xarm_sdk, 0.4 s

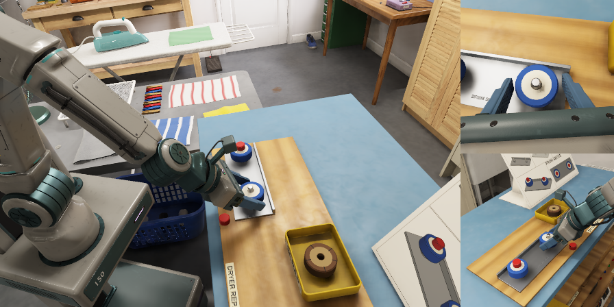R 519 129 922, 55 42 -72, 61 -79 -1, 70. Camera 642 -294 1419, -27 71 -65, 96 27 -10
arm.set_servo_cartesian([518.8, 129.2, 922.3, -179.6, -43.9, 37.1])
arm.set_gripper_position(541)

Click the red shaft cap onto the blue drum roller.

arm.set_servo_cartesian([515.0, 125.4, 937.7, -179.6, -43.9, 37.1])
